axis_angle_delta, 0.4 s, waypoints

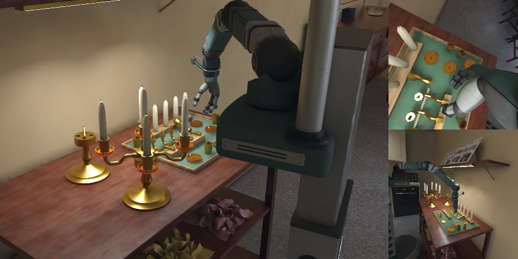R 476 -499 902, 33 51 -80, -44 -67 -60, 50, tips 15 14 124, 24 79 125, 6 79 125. Base. Camera -178 981 1503, 38 -83 -40, -90 -43 2

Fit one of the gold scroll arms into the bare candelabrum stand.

position: 0.0 0.1 -3.2; gripper: 5.0; thumb: 0.0 0.0 0.0; index: 0.0 0.1 0.0; middle: 0.1 0.0 0.0
base: 0.0 0.0 0.0
